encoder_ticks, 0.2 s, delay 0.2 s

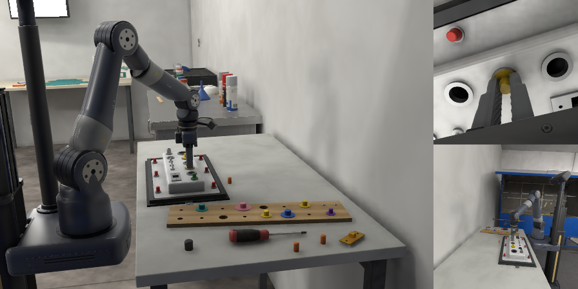R joints -40 30 93 1 58 40, 382 270 69, -1 0 -100, -1 -100 0, 13. Torso joints 461. Base. Camera 237 -1196 531, 16 95 -26, 99 -17 -3
1596,2386,3103,2054,2705,2506,13,461,0,0,2048

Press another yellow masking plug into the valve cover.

1596,2383,3106,2054,2705,2506,26,460,0,0,2048
